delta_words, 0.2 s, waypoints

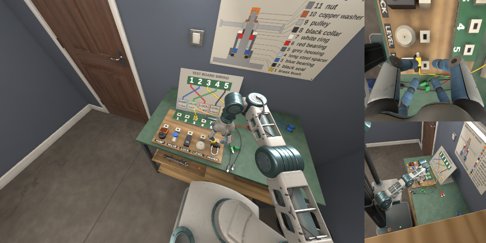R 210 608 365, 0 100 1, 90 -1 43, 52, tips 0 -36 158, 36 0 158, 0 35 157, -36 0 157. Base. Head 20 52. Camera 704, 0 79 61, 100 0 0

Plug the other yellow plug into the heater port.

R right 0 close 1t500501500i499500500m500500500r500500500 B500500500
